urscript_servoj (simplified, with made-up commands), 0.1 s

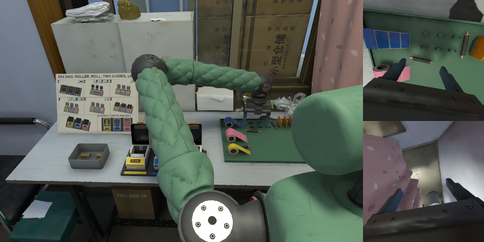R joints -29 128 28 94 122 -82 20, 755 -519 277, 0 0 -100, 0 -100 0, 110. L joints 109 25 -113 101 104 -72 63, 759 2 57, 1 0 -100, -13 -99 0, 87. Torso joints 457. Base. Camera -219 263 726, 83 8 -56, 6 -100 -4
right: servoj([-0.5080, 2.2291, 0.4951, 1.6382, 2.1274, -1.4281, 0.3539])
right: rq_move(0)
left: servoj([1.9110, 0.4415, -1.9766, 1.7660, 1.8183, -1.2651, 1.0977])
left: rq_move(54)
set_torso([0.457])
set_base([0.000, 0.000, 0.0000])

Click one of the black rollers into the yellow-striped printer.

left: servoj([1.9136, 0.4473, -1.9806, 1.7659, 1.8192, -1.2661, 1.0904])
set_base([0.000, 0.000, 0.0002])
